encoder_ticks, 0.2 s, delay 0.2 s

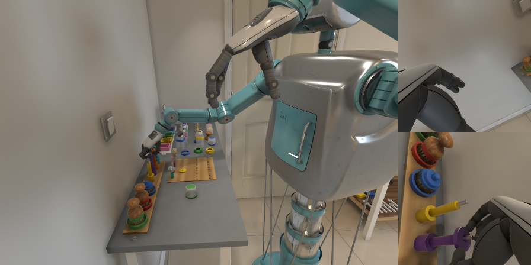R joints 41 32 -25 73 39 -58 -28, 615 -341 110, 19 -28 -94, 84 55 1, 19, tips 17 23 107, 17 69 107, 6 44 67. L joints 107 53 -56 121 86 -110 63, 396 231 492, 0 0 -100, -100 0 0, 96, tips 15 12 123, 21 -106 124, 4 -106 125. Torso joints 413. Base. Camera 550 569 570, -18 -91 -37, -98 22 -5
2518,2415,1761,2880,2497,1386,1725,19,17,23,107,17,69,107,6,44,67,3270,2653,1406,3424,3022,802,2766,96,15,12,123,21,-106,124,4,-106,125,413,0,0,2048

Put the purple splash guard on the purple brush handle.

2519,2416,1761,2878,2503,1387,1716,23,17,20,107,17,72,108,7,44,66,3270,2652,1406,3424,3022,802,2766,96,15,12,123,21,-106,124,4,-106,125,413,0,0,2048
